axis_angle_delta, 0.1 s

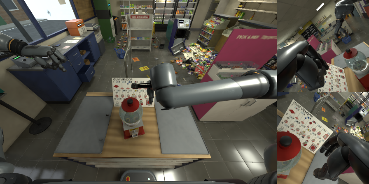R 453 -63 435, -6 -1 -100, 100 -5 -6, 46, tips 17 15 124, 26 77 124, 6 78 124, -13 40 67. L 520 363 564, 9 -40 -91, -19 89 -41, 0, tips 24 -44 81, 23 -47 124, 6 -44 75, -13 -41 67. Base. Head 0 46. Camera 131 2 806, 70 0 -72, 0 -100 0

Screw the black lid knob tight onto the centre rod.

right position: -0.1 -1.1 0.2; rotation: 0.74 0.18 -0.64 0.4; thumb: 0.0 0.0 0.0; index: 0.0 0.0 0.0; middle: 0.0 0.1 0.0; ring: 0.0 0.0 0.0
left position: 0.0 -0.2 0.0; rotation: 1.00 -0.05 0.07 0.1; thumb: 0.0 -0.1 -0.1; index: 0.0 0.0 0.0; middle: 0.0 0.0 0.0; ring: 0.0 0.0 0.1
